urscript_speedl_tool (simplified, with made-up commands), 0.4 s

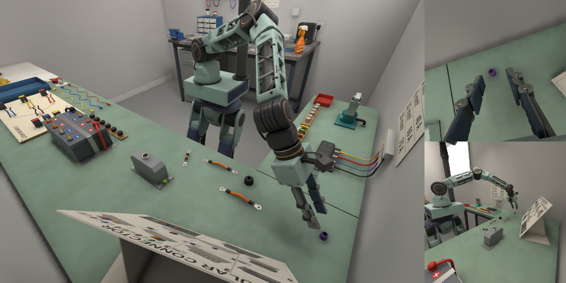R 245 459 266, 43 83 -36, -66 1 -75, 42. Base. Camera 1406, -3 62 78, 100 4 0

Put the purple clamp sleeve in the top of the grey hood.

speedl(in_tool([0.056, -0.020, 0.048, -0.01, -0.02, 0.00]), a=5)
rq_move(177)
set_base([0.000, 0.000, 0.000])
